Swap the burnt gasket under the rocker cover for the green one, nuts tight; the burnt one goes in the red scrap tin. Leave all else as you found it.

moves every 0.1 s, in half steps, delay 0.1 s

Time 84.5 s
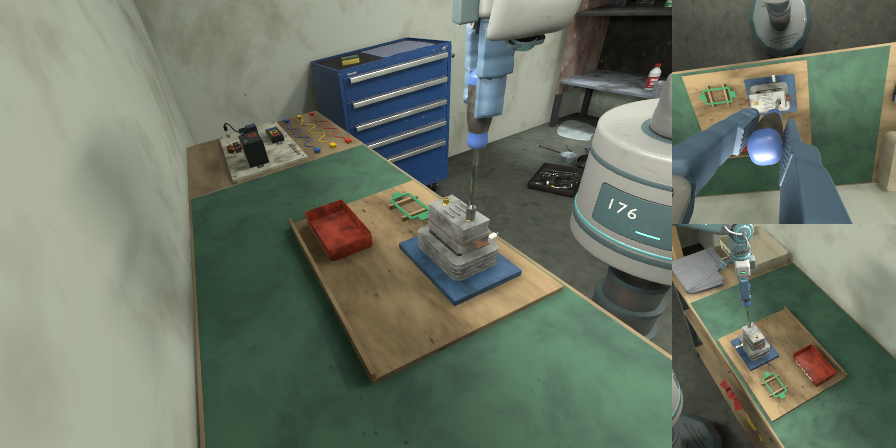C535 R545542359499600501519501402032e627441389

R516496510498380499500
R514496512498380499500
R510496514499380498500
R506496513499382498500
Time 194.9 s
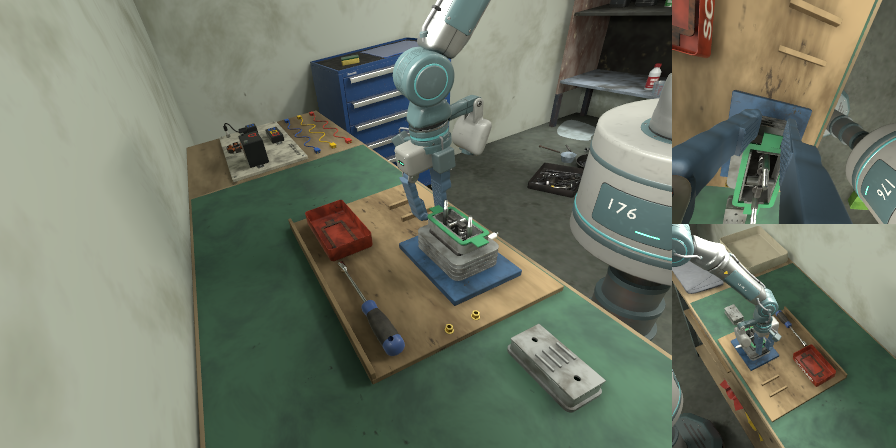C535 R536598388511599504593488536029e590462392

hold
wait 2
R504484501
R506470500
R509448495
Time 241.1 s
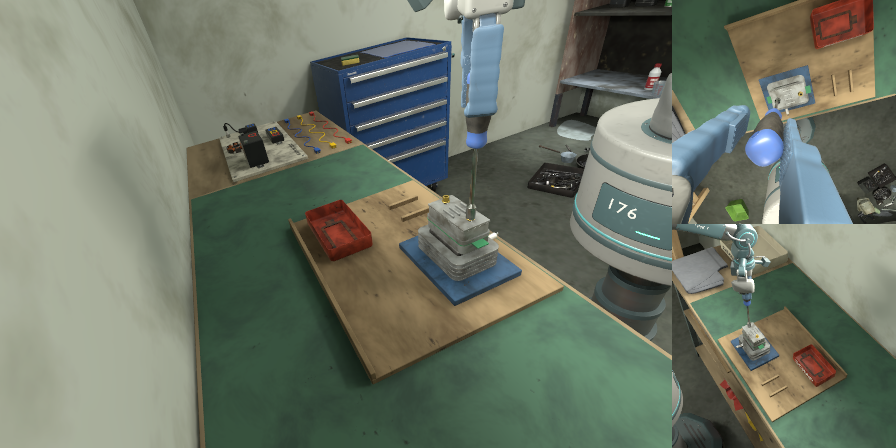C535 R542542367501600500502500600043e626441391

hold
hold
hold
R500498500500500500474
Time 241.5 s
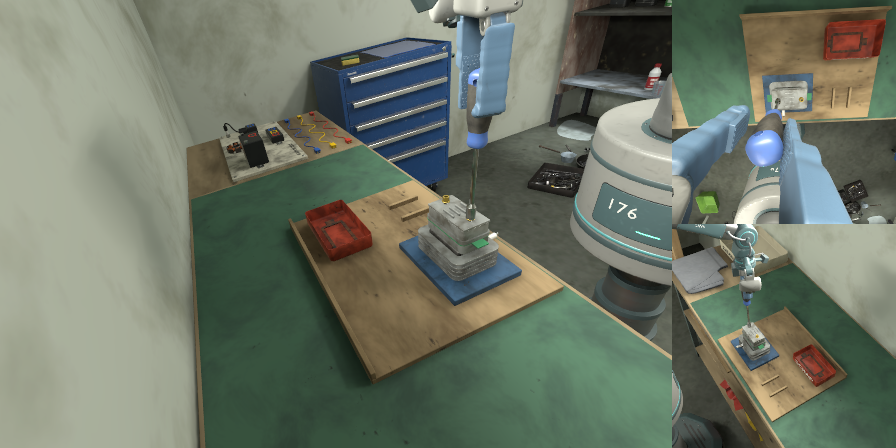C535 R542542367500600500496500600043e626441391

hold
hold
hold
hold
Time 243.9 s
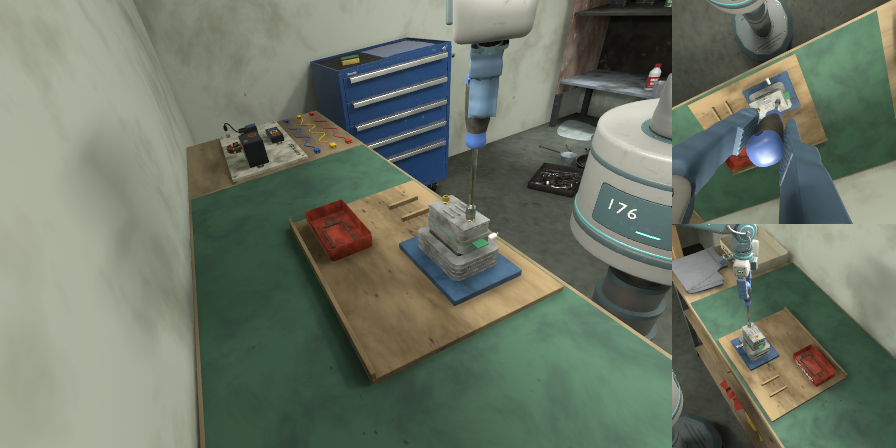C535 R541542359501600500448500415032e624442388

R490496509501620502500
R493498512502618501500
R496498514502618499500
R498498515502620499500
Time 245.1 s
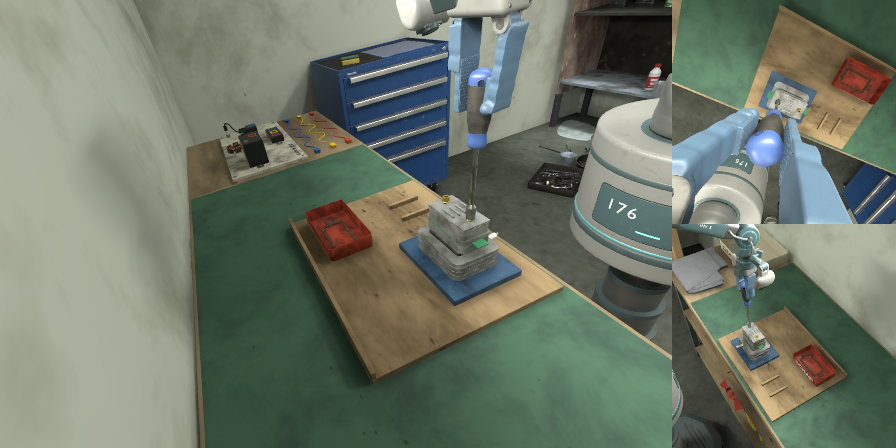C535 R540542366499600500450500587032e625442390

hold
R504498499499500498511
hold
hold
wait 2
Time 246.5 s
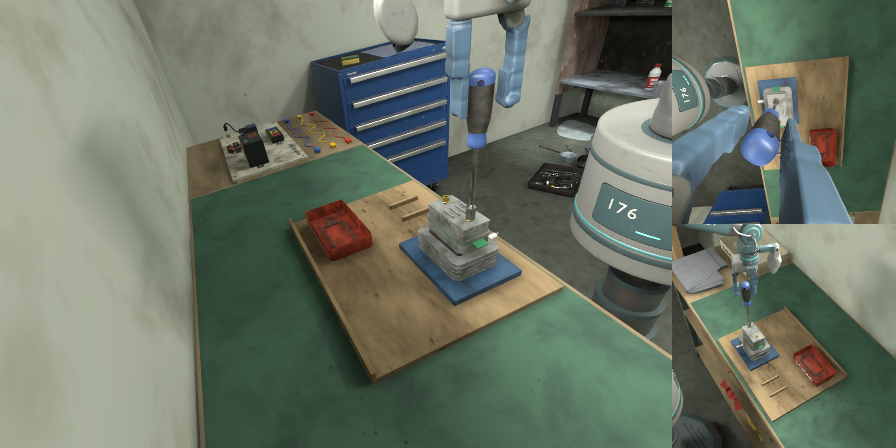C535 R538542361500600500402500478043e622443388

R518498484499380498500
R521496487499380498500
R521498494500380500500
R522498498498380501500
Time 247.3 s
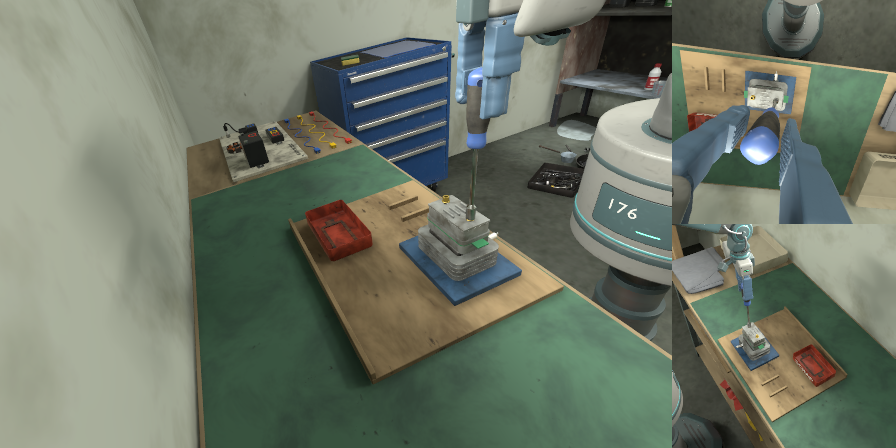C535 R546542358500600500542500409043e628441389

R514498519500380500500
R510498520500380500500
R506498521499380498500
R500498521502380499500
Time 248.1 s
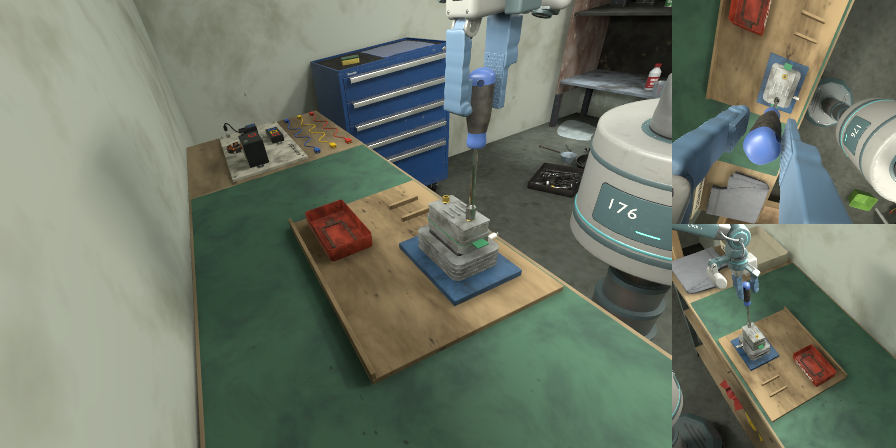C535 R546542366500600500579500561043e629440391

R483500505500382500500
R482498495501382502500
R488498493501410502500
R497498497500458500500
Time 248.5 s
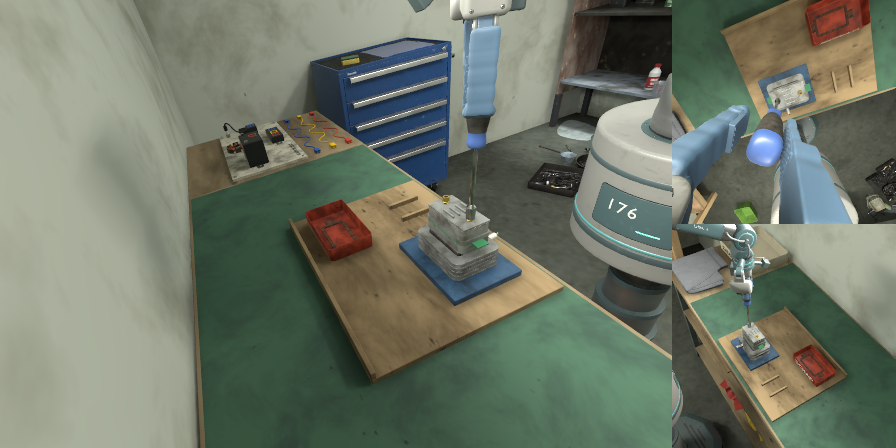C535 R542542367500600500504500600043e626441391

hold
R502496499
R502496499501502502474
hold
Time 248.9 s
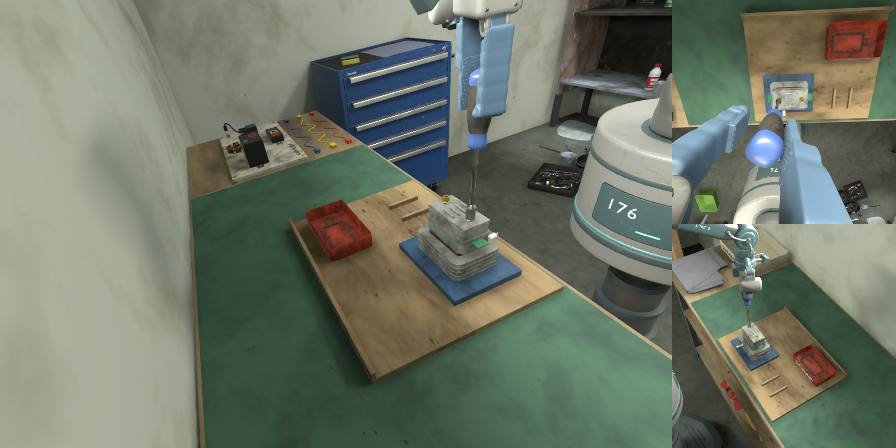C535 R542542367500600500495500600043e626441391

hold
hold
hold
R506498500500530500500
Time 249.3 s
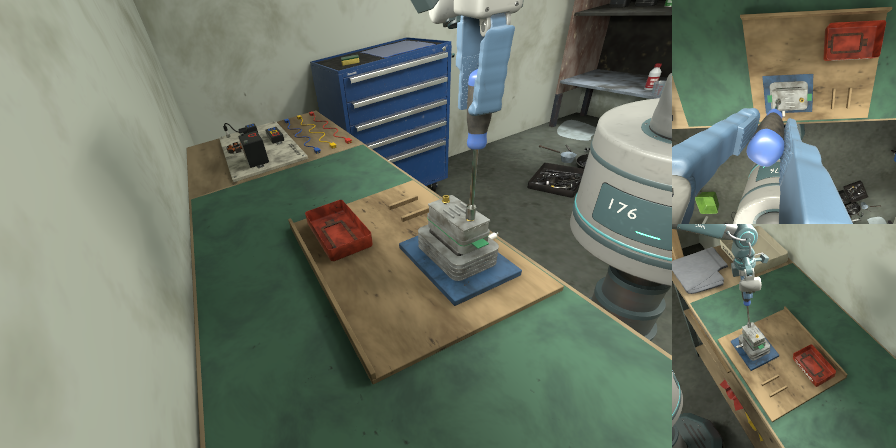C535 R542542367500600500495500600031e626441391

R513498500500578500500
R518498499500610500500
R519498494500620500500
R516498491500620500500
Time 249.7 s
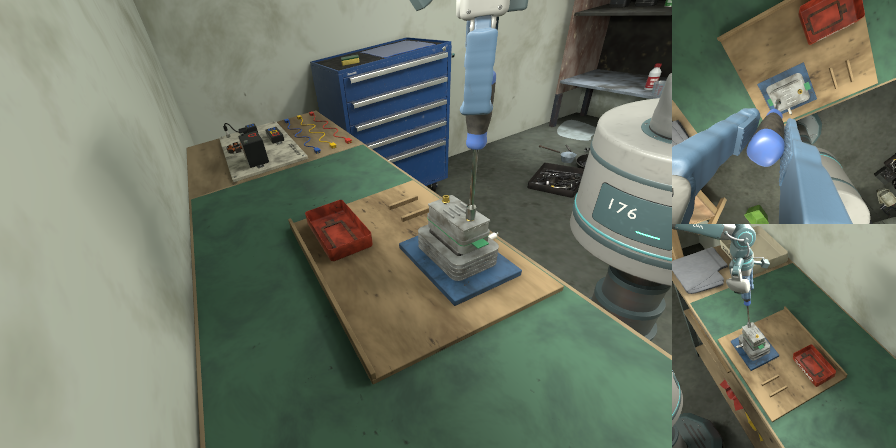C535 R544542366499600500552500585031e628440391

R514498490499620498500
R511498486498620499500
R510498484498620501500
R506498484498618501500
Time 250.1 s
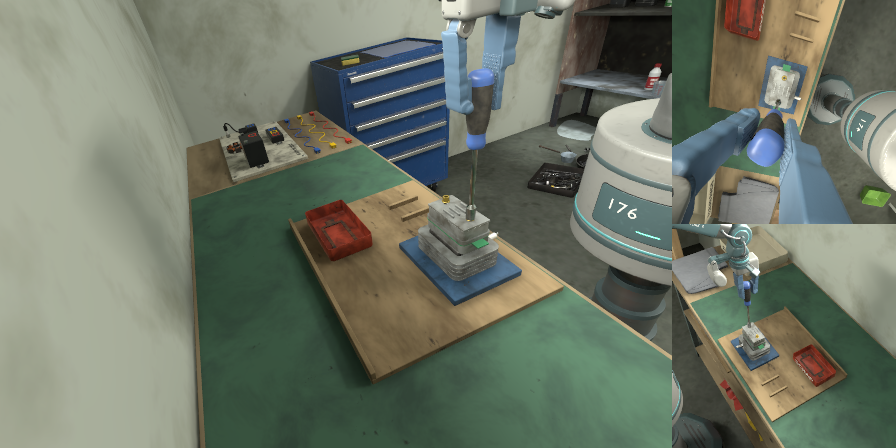C535 R546542364500600501599500512031e629440390

R502498485498618501500
R498498486498620501500
R496498487498620501500
R492498488499620502500
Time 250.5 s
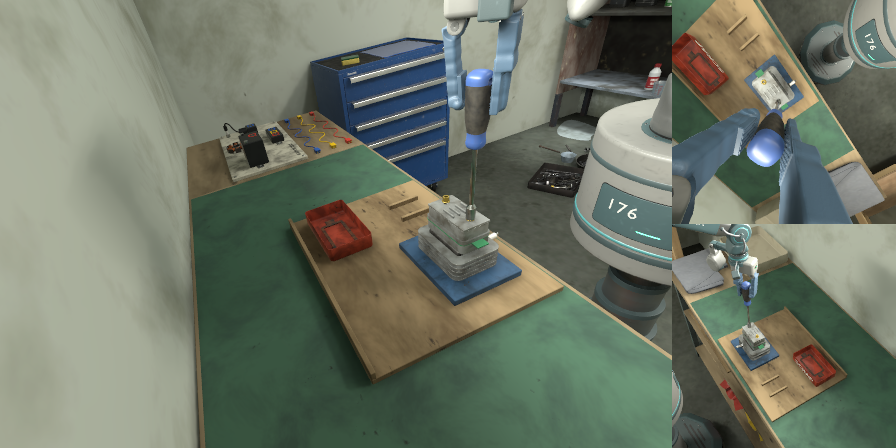C535 R546542361500600501572500430031e628441389

R491498490499620502500
R488498493499620502500
R487498498499620502500
R485498500499620502500
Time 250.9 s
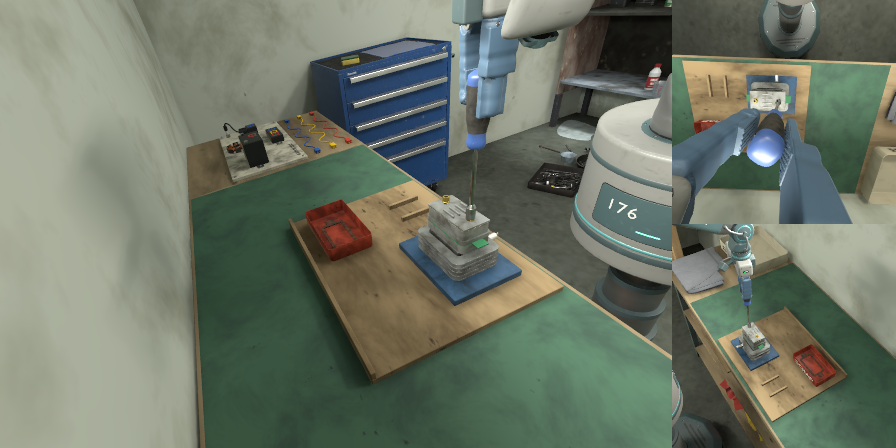C535 R543542359501600501491501400031e625442388

R487498504499620502500
R490498507501620502500
R491498511501618502500
R493498512501618502500
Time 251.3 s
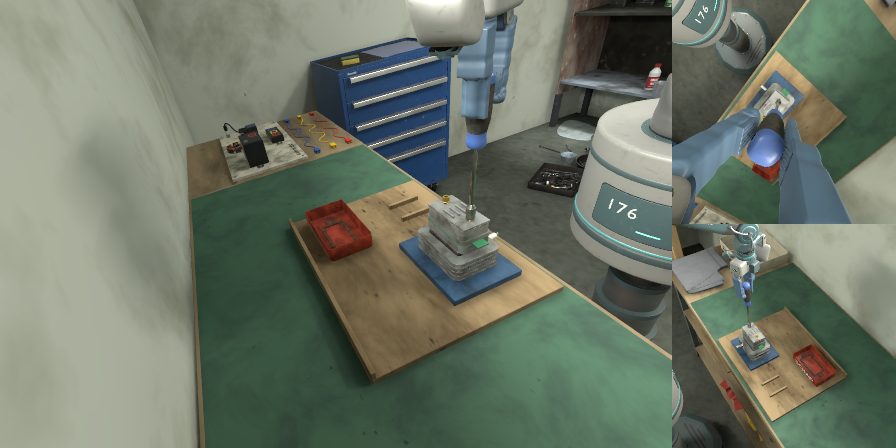C535 R540542360501600500416501445031e623443388

R496498514501620502500
R500498515501620502500
R503498516502620501500
R506498515502620499500
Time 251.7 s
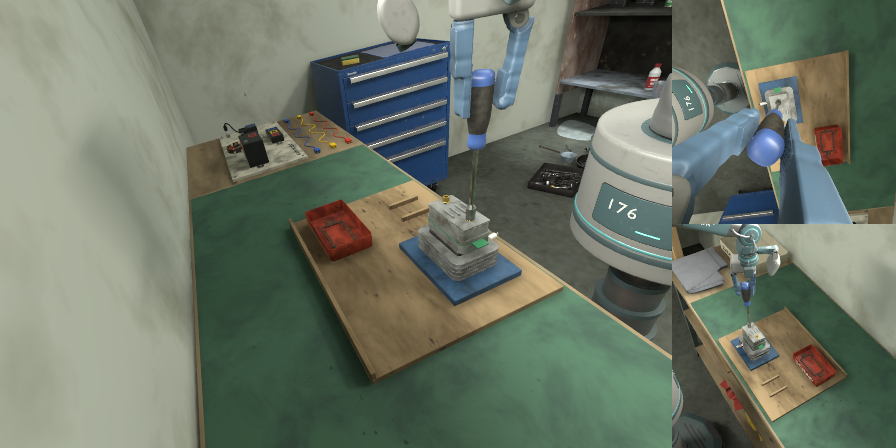C535 R539542363500600499405500531031e623442389

R510498514502618499500
R511498509502588499500
R507498504500542500500
hold
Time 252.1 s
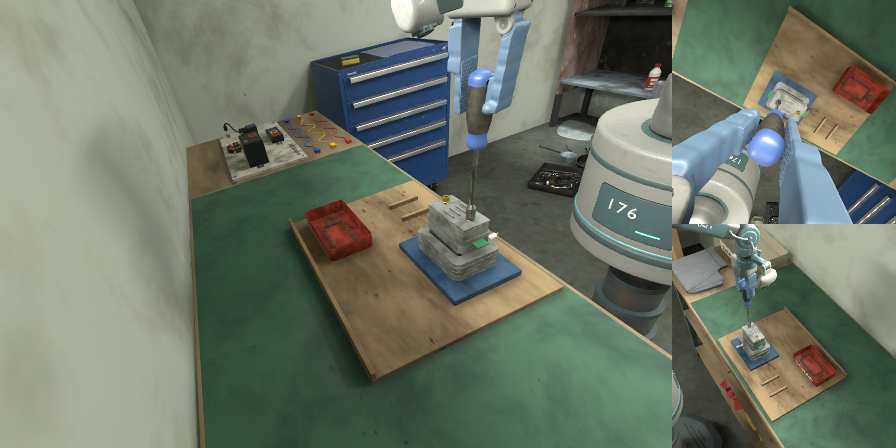C535 R540542365499600500449500586031e625442390

hold
R502498501499498498512
hold
hold
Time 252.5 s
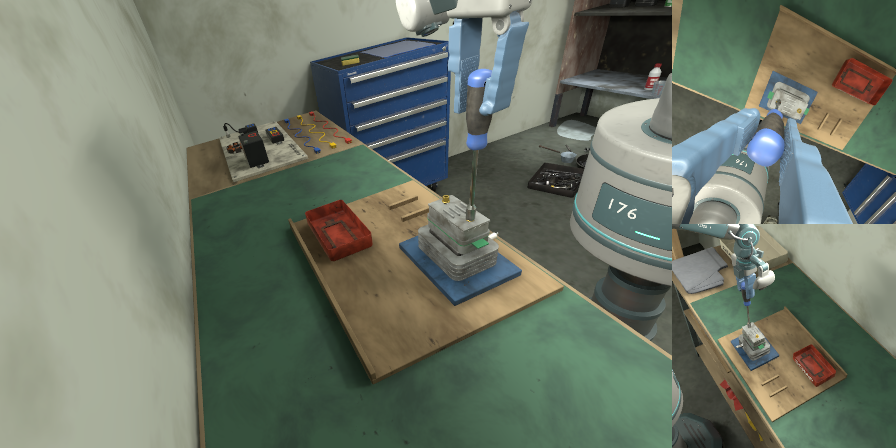C535 R540542366500600499450501587031e624442390

R504498499
R501498498500490500500
R493498498500450500500
R488498495500408500500
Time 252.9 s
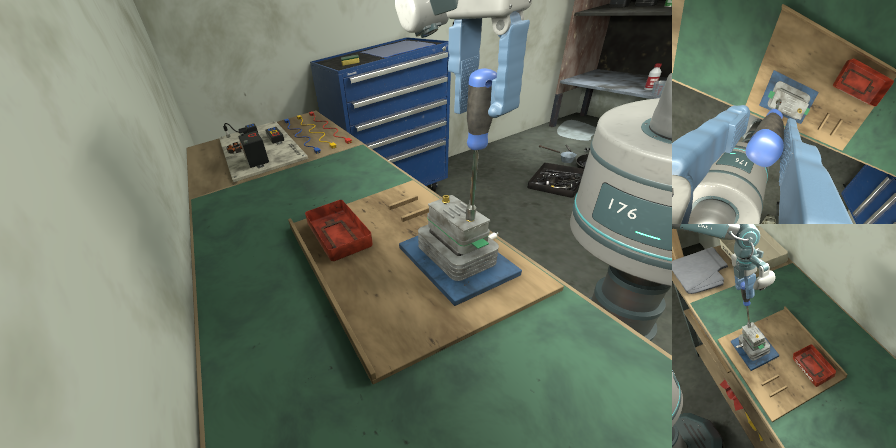C535 R540543365500600499444501583043e624442390

R488498489500390500500
R495498483500388500500
R503496480500386500500
R507496481498386501500
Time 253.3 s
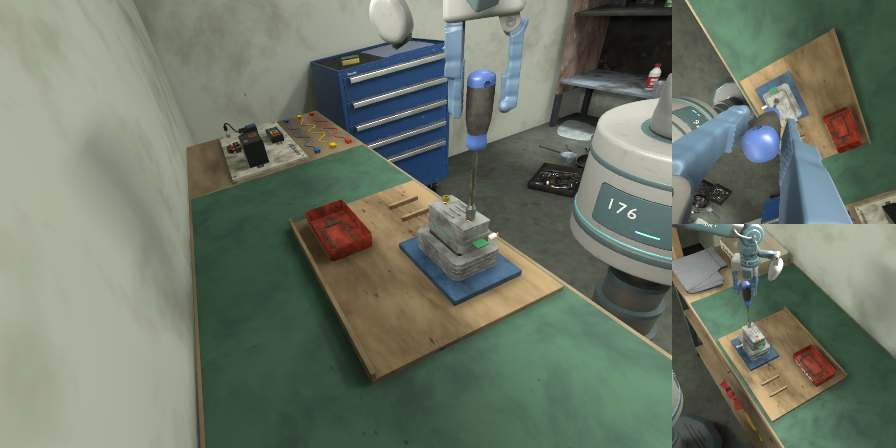C535 R537543363501600500401501517043e621443388

R511498482498388501500
R512498484498388501500
R516498485500388500500
R519498488500388500500
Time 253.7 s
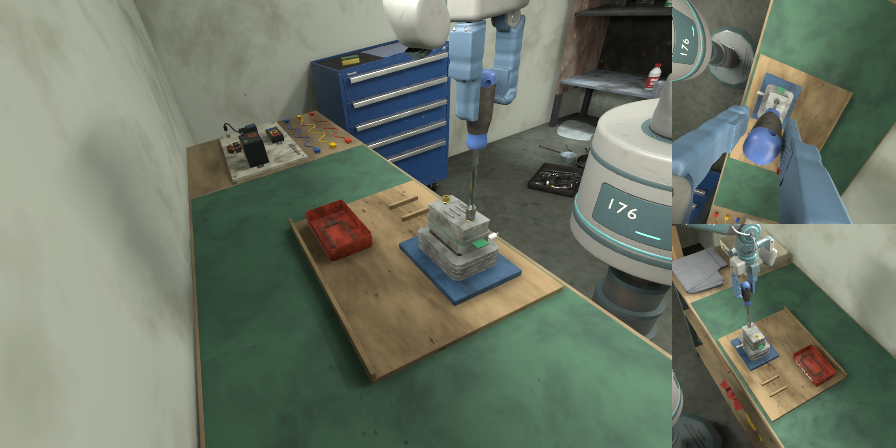C535 R539543359500600500422500437043e623443387

R521496492500386500500
R520496498499386498500
R521498502499388498500
R523498506498388499500
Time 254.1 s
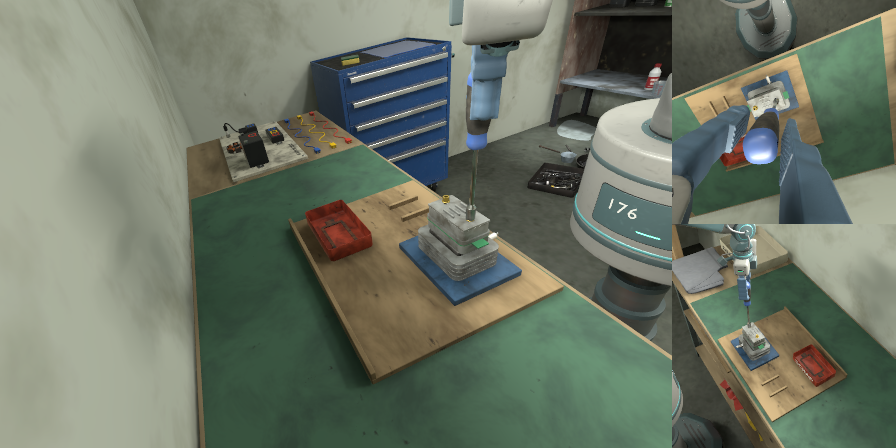C535 R543542358500600501485501401043e625442388

R522498510498388501500
R517498514500388500500
R515498516500386500500
R511498517500386500500
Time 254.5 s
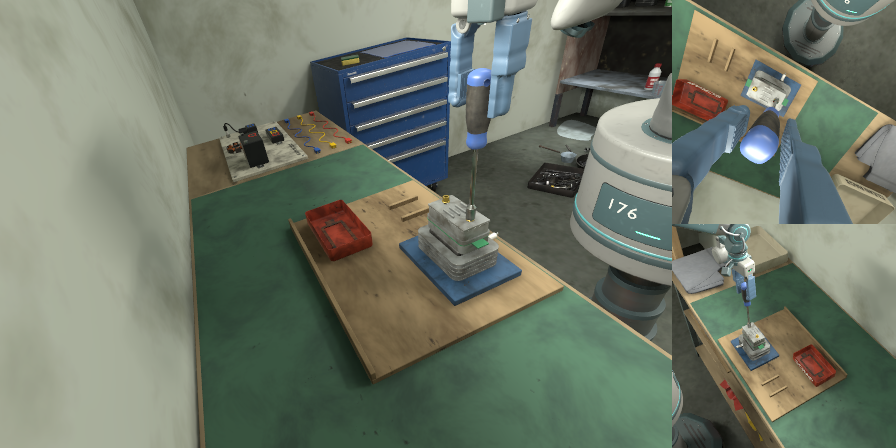C535 R547543360500600500571500430043e629440390

R508498519500388500500
R502496520502388499500
R497496520502388499500
R495498518500388500500
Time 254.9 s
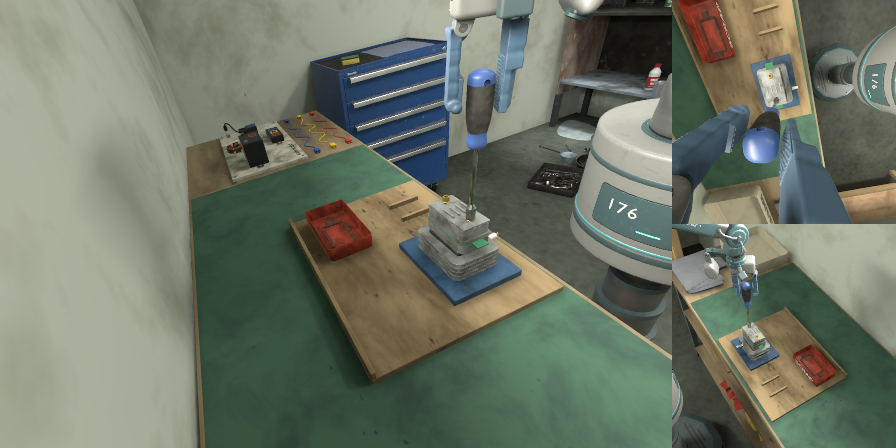C535 R548542364500600500600500507043e630440391

R489498514500386500500
R486498508500396500500
R490498503500438500500
R498498501
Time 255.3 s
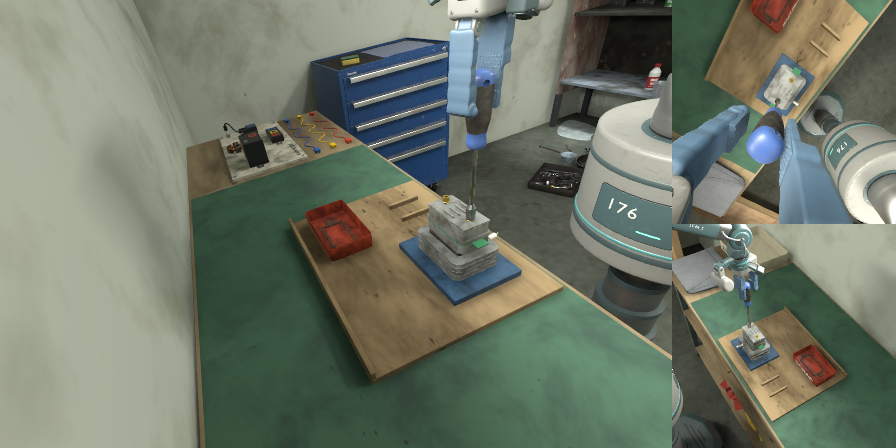C535 R545543366500600500567500575043e628440391

hold
hold
hold
R502498499500500500474
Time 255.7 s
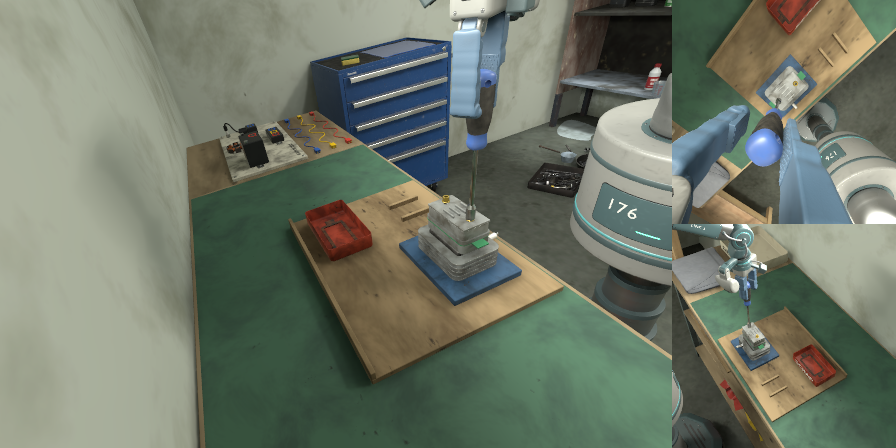C535 R545542366500600500565500576043e628440391

hold
hold
R502498501
hold
hold
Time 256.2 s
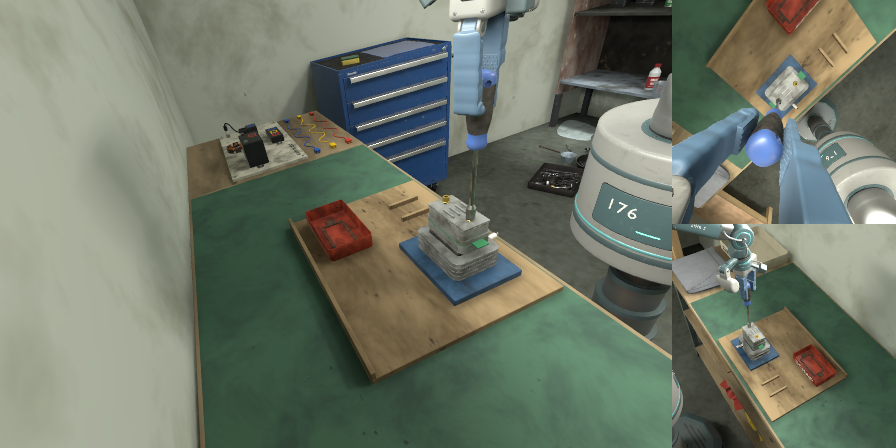C535 R545542366500600500564500576032e628440391

R504498499500518500500
R509498495502560499500
R512498490502596501500
R511498488501610502500
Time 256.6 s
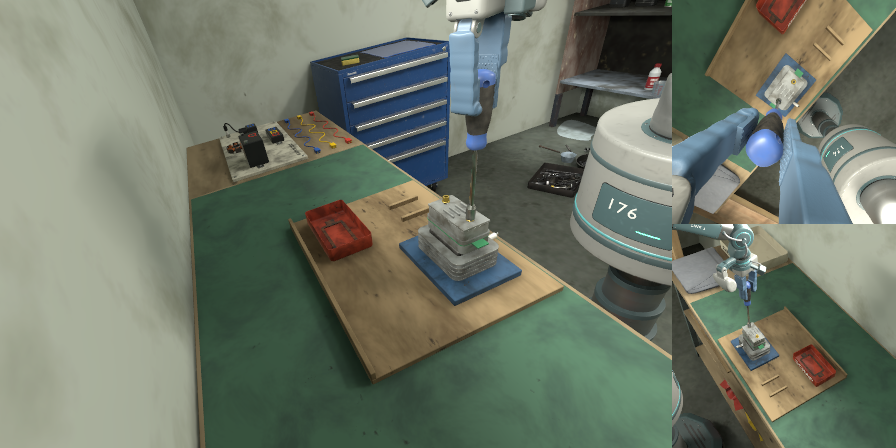C535 R545542366500600500584500554032e629440391

R509498487500612500500
R506498486500614500500
R502498485498614501500
R500498485498612501500
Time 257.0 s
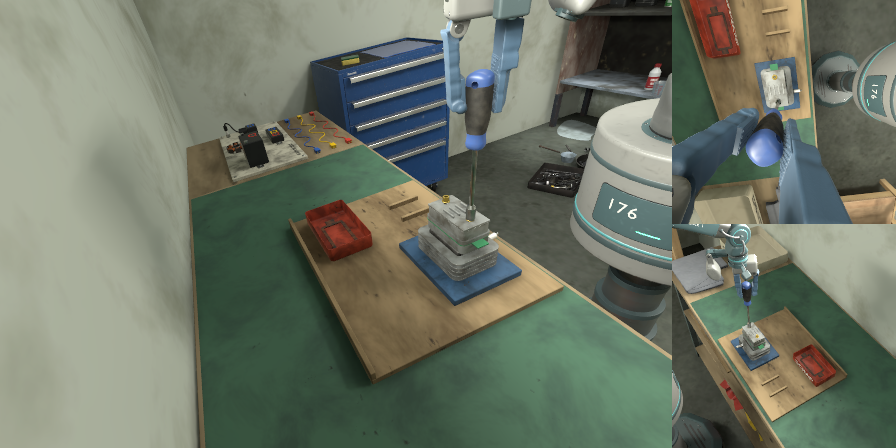C535 R547543363500600501596501473032e629440390

R496498487498612501500
R494498487498614501500
R491498490498614501500
R489498493499612502500
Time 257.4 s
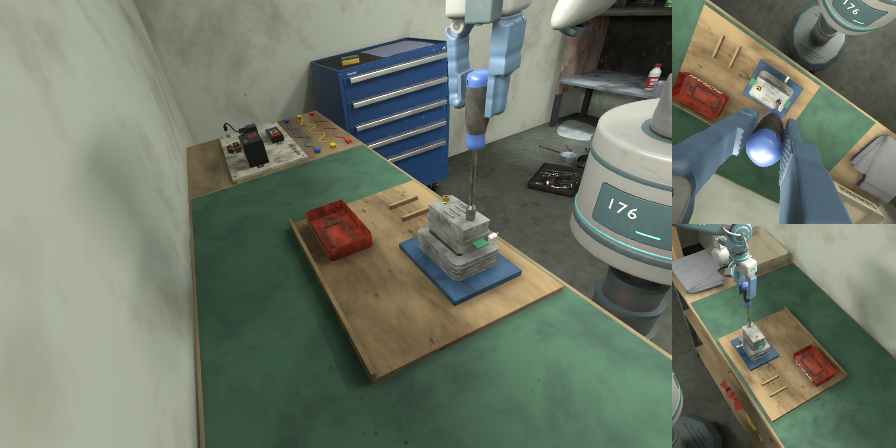C535 R545543360500600501544501410032e627441388

R488498495499612502500
R489498499499612502500
R488498502499614502500
R489498505499614502500
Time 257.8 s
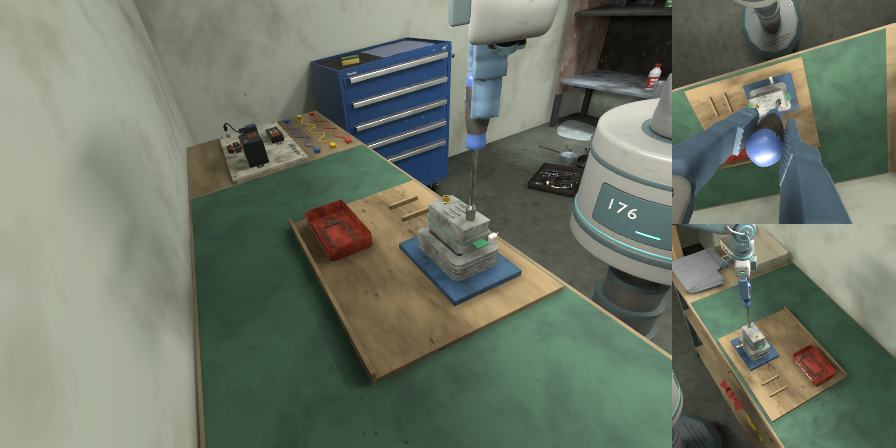C535 R542543359501600501463501407032e624442388

R490498507501612502500
R490498509501612502500
R493498512501612502500
R498498513501612502500
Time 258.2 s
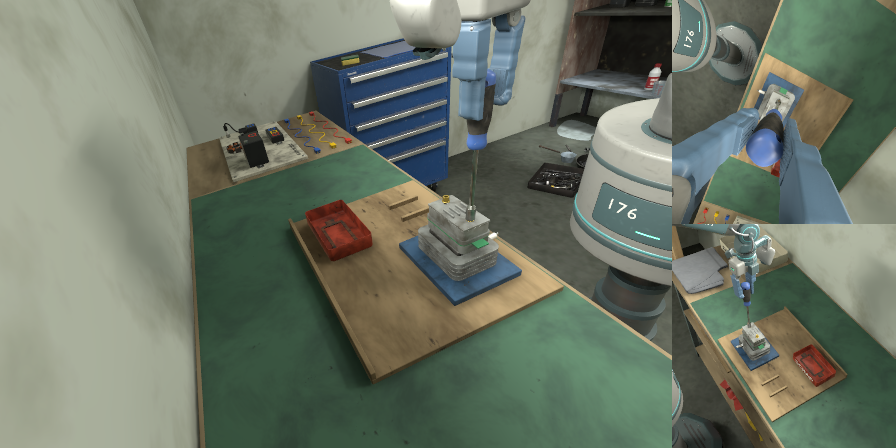C535 R540543360501600500410501457032e623443388

R500498515501614502500
R503498516500614500500
R506498515502612499500
R510498512502612499500
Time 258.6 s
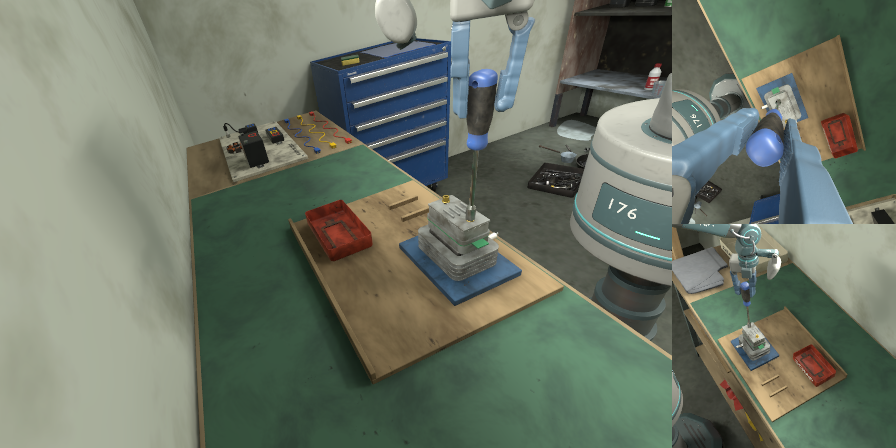C535 R539543363500600499408500539032e623442389

R511498509502596499500
R508498506500552500500
R503498503499516498500
hold
